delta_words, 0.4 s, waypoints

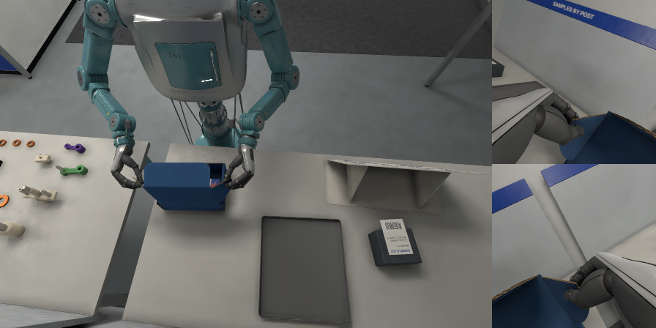R -391 778 324, 71 35 -61, -65 -1 -76, 0, tips 15 41 123, 21 53 125, 4 54 124. L -97 777 318, -74 34 -58, -62 0 79, 0, tips 15 -41 124, 21 -53 125, 4 -54 125. Base. Camera 1791, -4 90 44, 100 5 0

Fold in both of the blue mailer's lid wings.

R right 31 down 1 away 12 cw 17 open 1t501516493i499488495m500493497 L left 31 down 1 away 13 ccw 17t503484494i500511496m501506497 B500500500
